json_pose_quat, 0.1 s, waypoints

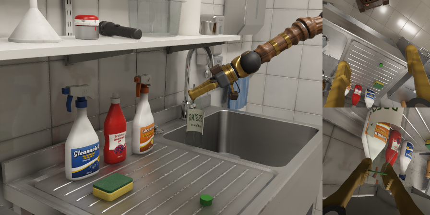R 711 -387 1107, 82 -18 -54, 21 98 -1, 18. L 434 -7 1336, 0 0 -100, 0 100 0, 100. Camera 1030 750 1357, -18 -95 -25, -98 17 3
{"right": {"position": [0.711, -0.387, 1.107], "rotation": [0.476, 0.091, 0.873, -0.055], "gripper": 0.018}, "left": {"position": [0.434, -0.007, 1.336], "rotation": [0.000, 0.000, 1.000, -0.001], "gripper": 0.100}}

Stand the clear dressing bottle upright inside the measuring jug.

{"right": {"position": [0.667, -0.420, 1.108], "rotation": [0.479, 0.090, 0.871, -0.054], "gripper": 0.000}, "left": {"position": [0.434, -0.008, 1.337], "rotation": [-0.001, 0.000, 1.000, 0.001]}}
